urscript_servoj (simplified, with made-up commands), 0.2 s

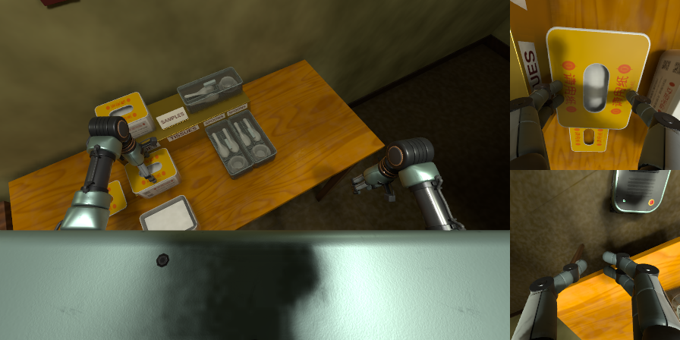R joints -11 31 110 31 -96 -85, 364 -360 144, 0 1 -100, -10 99 1, 23, tips 0 -20 146, 12 19 147, -12 19 147. L joints 7 23 85 23 -93 28, 454 389 110, -1 0 -100, -87 -49 1, 92, tips 0 55 146, 12 -54 147, -12 -54 147. Torso joints 944. Base. Head 0 65. Camera 114 1 833, 42 0 -91, 0 -100 0
right: servoj([-0.1918, 0.5487, 1.9259, 0.5479, -1.6803, -1.4869])
right: rq_move(209)
right: set_thumb([0.000, -0.020, 0.146])
right: set_index([0.012, 0.019, 0.147])
right: set_middle([-0.012, 0.019, 0.147])
left: servoj([0.1288, 0.4096, 1.4899, 0.4034, -1.6307, 0.4828])
left: rq_move(68)
left: set_thumb([0.000, 0.055, 0.146])
left: set_index([0.012, -0.054, 0.147])
left: set_middle([-0.012, -0.054, 0.147])
set_torso([0.944])
set_base([0.000, 0.000, 0.0000])
set_head([0.0001, 1.1403])

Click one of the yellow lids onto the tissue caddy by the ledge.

right: servoj([-0.1960, 0.5526, 1.9293, 0.5505, -1.6777, -1.4840])
right: set_thumb([0.000, -0.021, 0.146])
left: servoj([0.1297, 0.4112, 1.4897, 0.4081, -1.6374, 0.4809])
left: rq_move(59)
left: set_thumb([0.000, 0.057, 0.146])
left: set_index([0.012, -0.057, 0.147])
left: set_middle([-0.012, -0.057, 0.147])
set_base([0.000, 0.000, 0.0002])
